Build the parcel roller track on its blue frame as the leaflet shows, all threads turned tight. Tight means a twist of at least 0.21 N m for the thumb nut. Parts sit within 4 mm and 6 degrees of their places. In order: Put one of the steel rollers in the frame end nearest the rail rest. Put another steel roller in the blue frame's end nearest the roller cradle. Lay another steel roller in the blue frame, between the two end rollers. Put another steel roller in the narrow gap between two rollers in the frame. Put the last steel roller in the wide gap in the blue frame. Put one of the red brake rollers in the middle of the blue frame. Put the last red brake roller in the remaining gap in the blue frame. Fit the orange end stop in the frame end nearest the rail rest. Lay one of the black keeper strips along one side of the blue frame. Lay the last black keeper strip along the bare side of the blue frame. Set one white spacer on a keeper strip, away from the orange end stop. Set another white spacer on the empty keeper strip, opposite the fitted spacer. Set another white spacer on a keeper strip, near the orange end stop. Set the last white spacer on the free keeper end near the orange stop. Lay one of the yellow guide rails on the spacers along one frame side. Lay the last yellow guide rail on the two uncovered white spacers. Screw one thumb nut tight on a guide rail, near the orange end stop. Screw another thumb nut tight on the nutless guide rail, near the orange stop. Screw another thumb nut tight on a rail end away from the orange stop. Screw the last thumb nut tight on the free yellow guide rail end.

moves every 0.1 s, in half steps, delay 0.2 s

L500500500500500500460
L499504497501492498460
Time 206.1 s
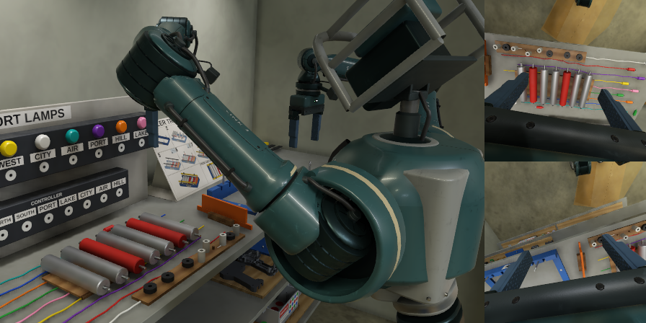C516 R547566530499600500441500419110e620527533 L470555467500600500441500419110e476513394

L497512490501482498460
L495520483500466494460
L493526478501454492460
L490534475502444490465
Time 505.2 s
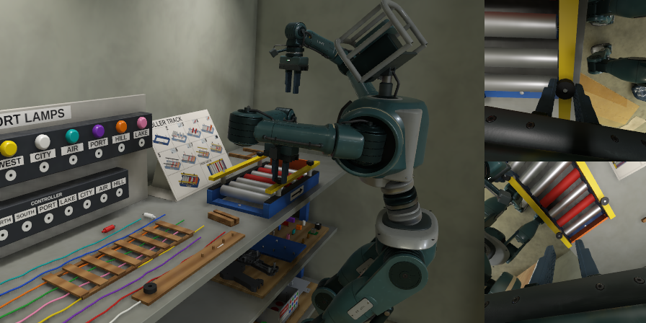C516 R549545647499600500443499582032e609518683 L538614589500600501569500427027e506556521

L500500500500606500500
L500500500500606500500e500496500
L500500500500606500500
L500500500500606500500
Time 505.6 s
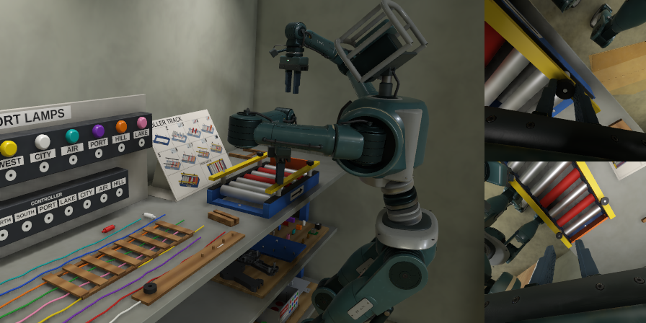C516 R549545647500600500443499582032e609518683 L538614589500600500497500400027e506557521

L500500500500606500500
L500500500500606500500
L500500500500608500500
L500500500500606500500
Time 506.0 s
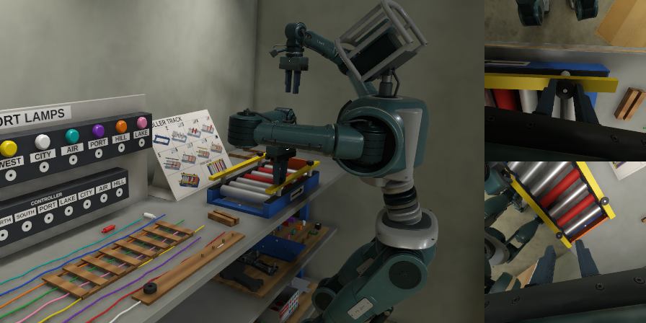C516 R549545647500600500443499582032e609518683 L538614589500600500428500431027e506557521

L500500500500606500500
L500500500500600500500
L500500500500564500500
hold
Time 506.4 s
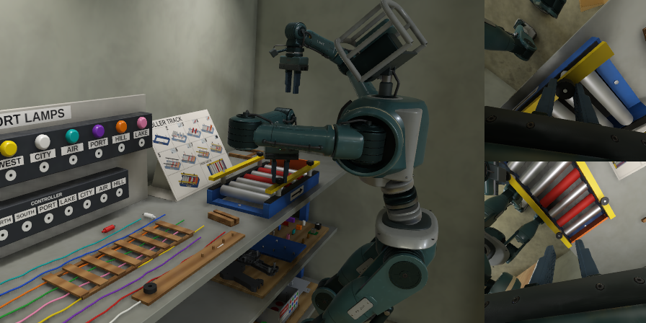C516 R549545647500600500443499582032e609518683 L538614589500600500400500502027e506559521

hold
hold
L500500500500498500510
L500500500500488500509
L500500500500454500500e501492503
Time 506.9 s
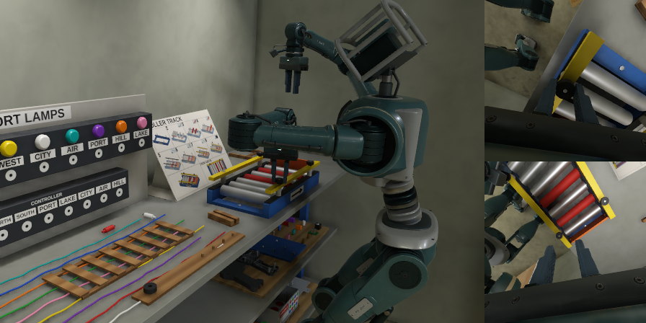C516 R549545647500600500443499582032e609518683 L538614589500600500402500521027e506559521

L500500500500416500500
L500500500500398500500
L500500500500396500500
L500500500500394500500
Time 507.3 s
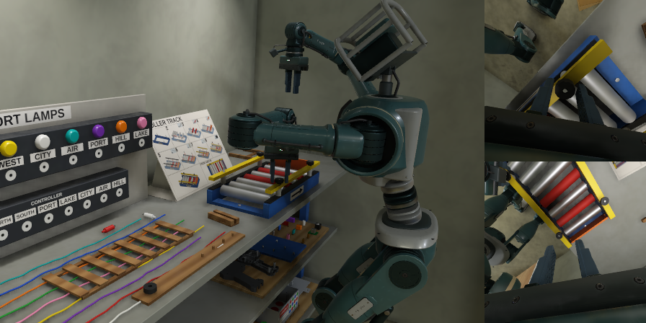C516 R549545647499600500443499582032e609518683 L538614589500600500401500488036e506558521

L500500500500394500500
L500500500500396500500e501488498
L500500500500396500500
L500498500500396500500
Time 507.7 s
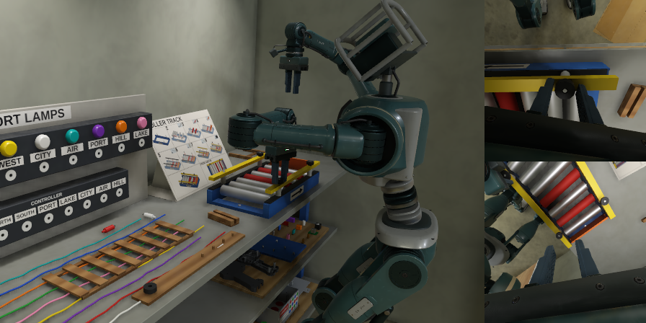C516 R549545647500600500443499582032e609518683 L538614589500600500437500422036e506558521

L500498500500394500500
L500500500499394502500
L500500500499396502500
L500500500502396501500
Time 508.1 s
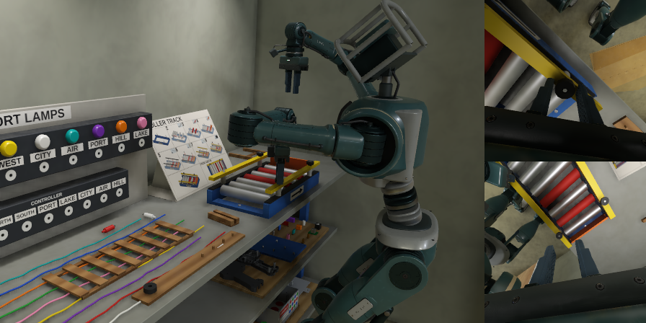C516 R549545647499600500443499582032e609518683 L538614589500600500510500401036e506556521

L500500500502394501500
L500500500500394500500
L500500500500394500500
L500500500500396500500
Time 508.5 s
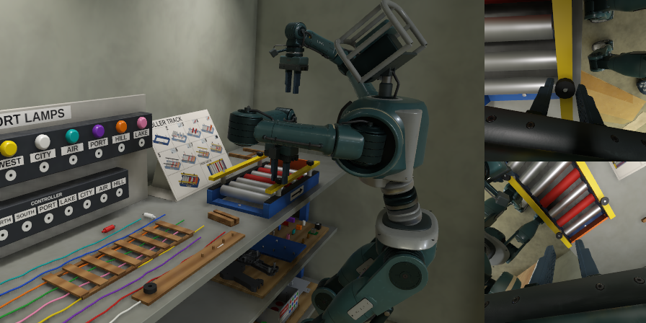C516 R549545647500600500443499582032e609518683 L538614589499600500577501436036e506556521

L500500500500396500500
L500500500500396500500
L500500500500400500479e501488503
L500500500500434500500
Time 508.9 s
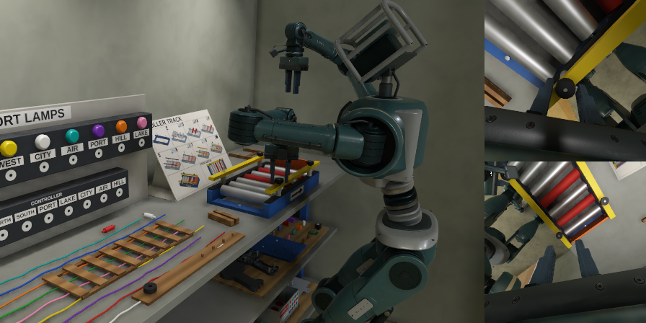C516 R549545647500600500443499582032e609518683 L538614589500600500600500508036e506555521

L500500500500480500500
L500502500500534500500
L500502500500574500500
L500502500500594500500
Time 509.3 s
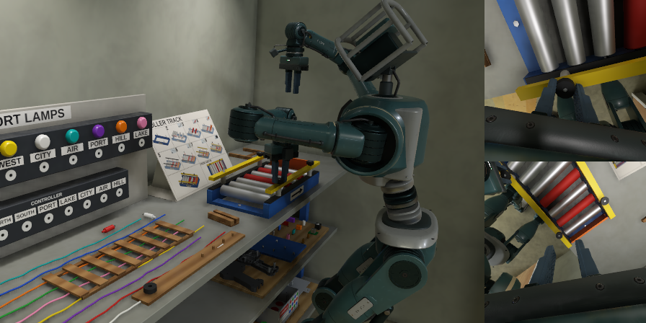C516 R549545647499600500443499582032e609518683 L538614589500600500585500553028e506553521

L500502500500596500500
L500502500500596500500
L500502500500596500500
L500502500500596500500
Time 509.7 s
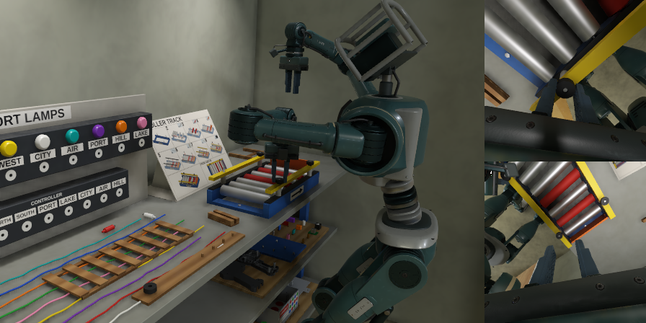C516 R549545647500600500443499582032e609518683 L538614589499600500600501495027e506555521

L500502500500596500500
L500502500500596500500
L500502500500596500500
L500502500500596500500e501498503
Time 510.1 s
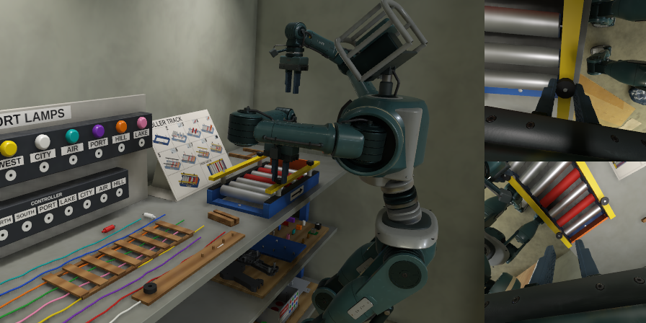C516 R549545647500600500443499582032e609518683 L538614589499600500572501431027e506556521

L500502500500596500500
L500502500498596499500
L500502500498594499500
L500502500500584500500
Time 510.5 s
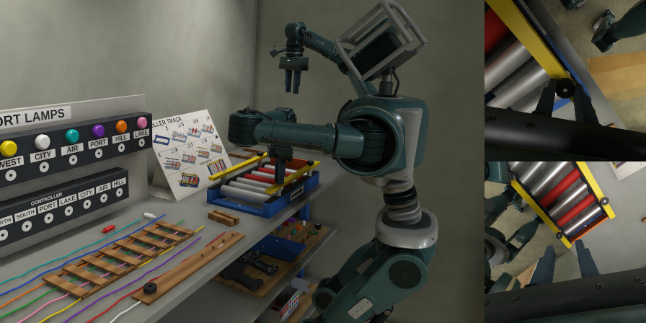C516 R549545647499600500443499582032e609518683 L537614589500600501510501401027e506556520

L500502500500574500500
L500502500500570500500
L500502500500564500500
L501502498500540500500
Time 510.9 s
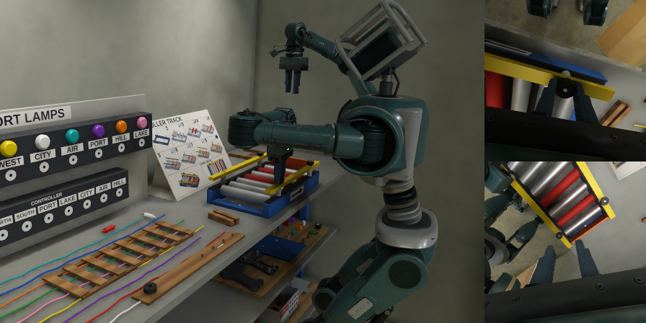C516 R549545647500600500443499582032e609518683 L538614589500600501450500413027e506558520

hold
hold
L501502498500530500500
L501502498500552500500
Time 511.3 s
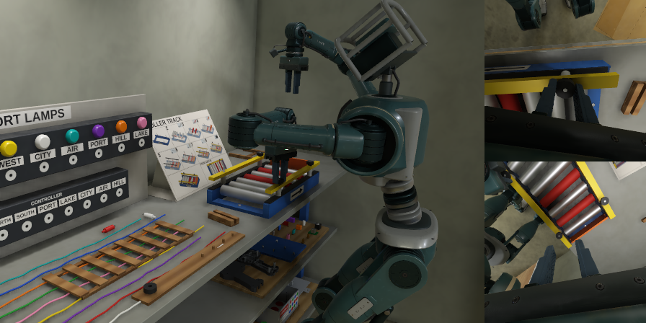C516 R549545648500600500443499582032e609518683 L538614589500600501427500432027e506558520

L501502498500540500500
L501502498498518499500
hold
hold
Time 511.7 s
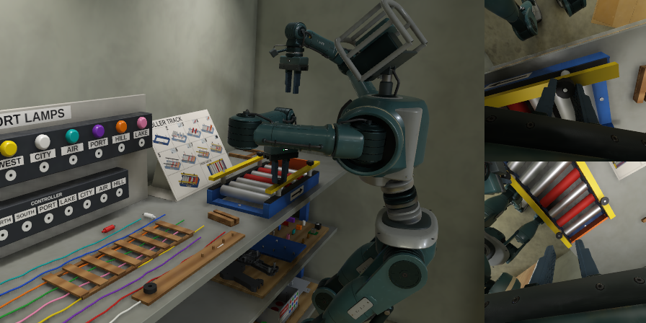C516 R549545647500600500443499582032e609518683 L538614589500600501413500451027e506558520

L501502498500502500513
hold
hold
hold
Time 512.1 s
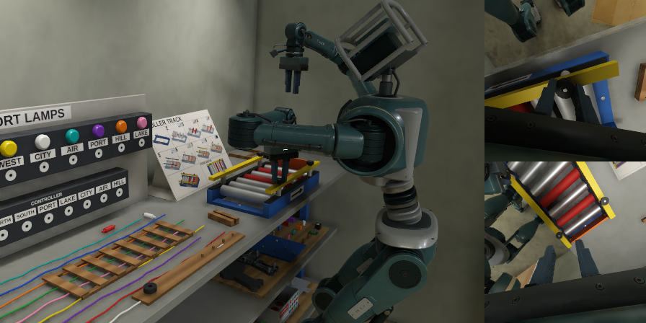C516 R549545647500600500443499582032e609518683 L538614589500600501412500453033e506558520

L500494500500500500504
L497470497500494500500
L491448488500484500500
L481456470500466500500
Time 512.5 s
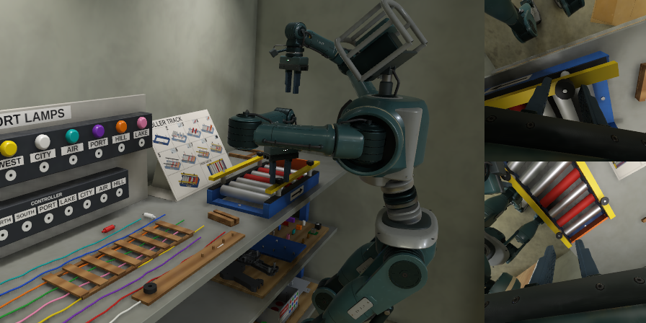C516 R549545647500600500443499582032e609518683 L538614589500600501412500453044e506558520

L470480453500448500500e501480439
L463496442500436500500
L461500437500432500500
L462500435500430500500
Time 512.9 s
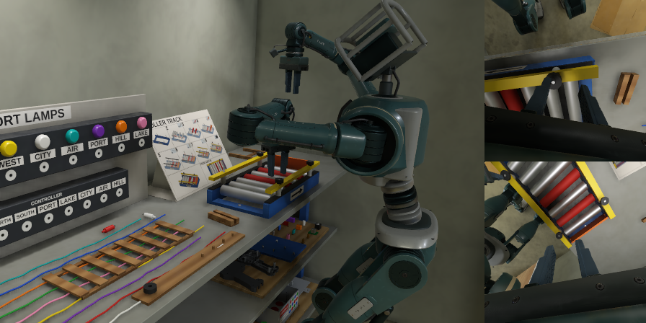C516 R549545647500600500443499582032e609518683 L534606583500600501425500433044e506554513

L462500435500430500500
L462500435498430499500
L460500434498432499500
L462500435500432500500
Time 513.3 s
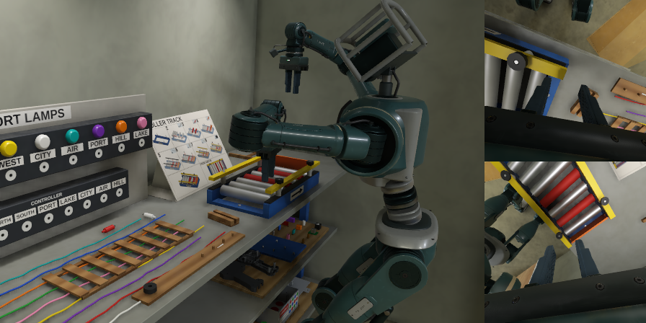C516 R549545647499600500443499582032e609518683 L526606569500600501468501405044e508554495

L462502435500430500500
L460502434498430499500e533500433
L460500434498430499500e535498438
L462500435499430502500
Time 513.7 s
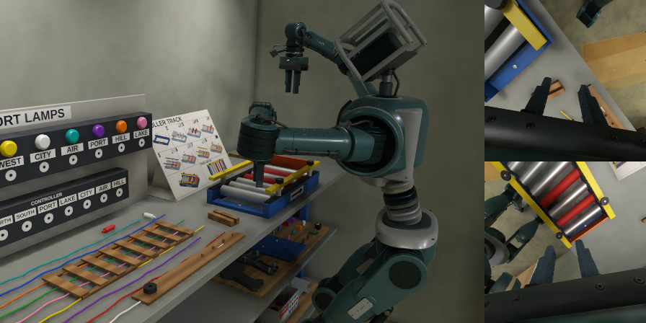C516 R549545647499600500443499582032e609518683 L517606555500600501520501402044e514555480

L462500435499430502500
L462500435500432500500
L462500435500432500500
L460500434500430500500
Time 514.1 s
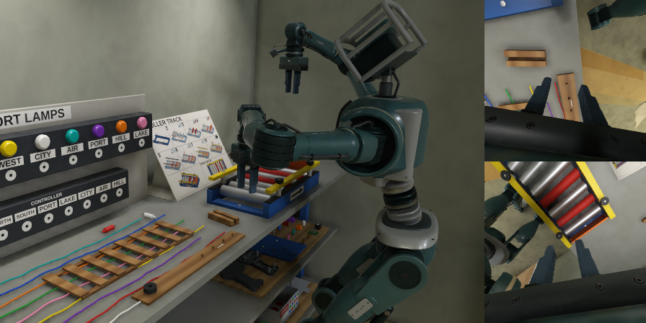C516 R549545647500600500443499582032e609518683 L509606541499600501566501425044e522556467

L460502434498430499500
L462502435498432499500
L462500435500432500500
L462500435499430502500
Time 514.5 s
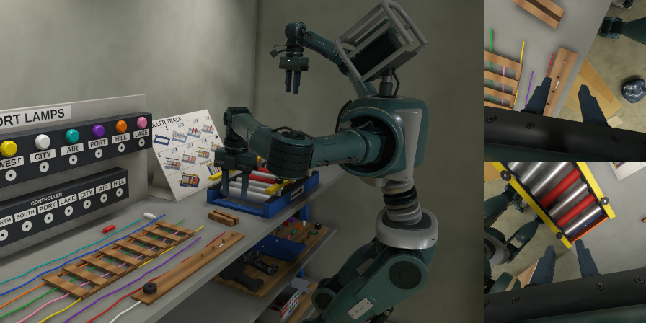C516 R549545647499600500443499582032e609518683 L500606527499600500595501468044e530558458

L462500435499430502500
L462500435500430500500
L462500435500430500500e522496487
L460502434498432499500
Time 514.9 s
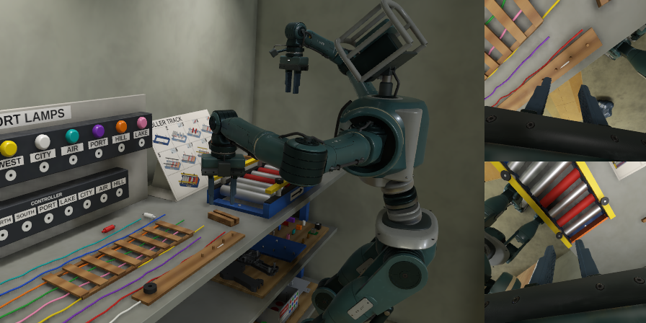C516 R549545647499600500443499582032e609518683 L492606513499600500598501520044e536559453

L460500434500432500500
L462502435500430500500
L462500435499430502500
L462500435497430501500
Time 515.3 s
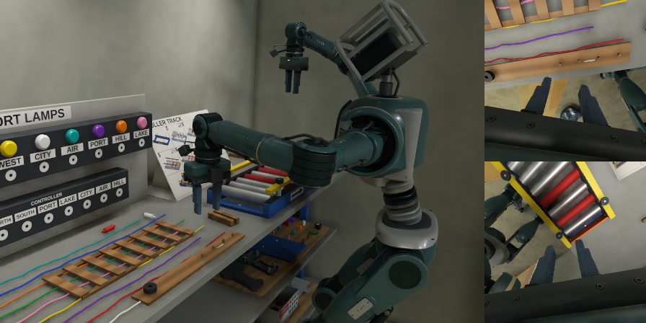C516 R549545647499600500443499582032e609518683 L483606500500600500575500566044e540559450

L462500435498430499500
L460500434500432500500
L460500434499432502500
L462502435499430502500
